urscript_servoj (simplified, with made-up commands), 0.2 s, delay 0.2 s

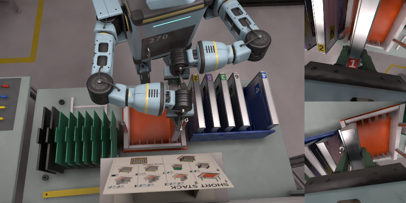R joints 106 25 -96 94 96 -86 86, 459 -87 1067, 0 0 -100, -28 -96 0, 35. L joints 107 8 -93 113 97 -84 89, 290 -37 1069, -1 0 -100, -28 -96 0, 35. Torso joints 513. Base. Camera 739 -311 2119, -35 13 -93, 32 95 1
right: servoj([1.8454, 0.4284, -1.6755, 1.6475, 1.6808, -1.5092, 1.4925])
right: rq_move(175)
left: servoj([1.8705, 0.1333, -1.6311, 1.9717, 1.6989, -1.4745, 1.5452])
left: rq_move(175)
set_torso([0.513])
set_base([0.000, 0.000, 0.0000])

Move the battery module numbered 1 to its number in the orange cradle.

right: servoj([1.8050, 0.4227, -1.6987, 1.6472, 1.6435, -1.4750, 1.4931])
right: rq_move(198)
left: servoj([1.8293, 0.1292, -1.6741, 1.9790, 1.6442, -1.4460, 1.5604])
left: rq_move(255)
set_torso([0.514])
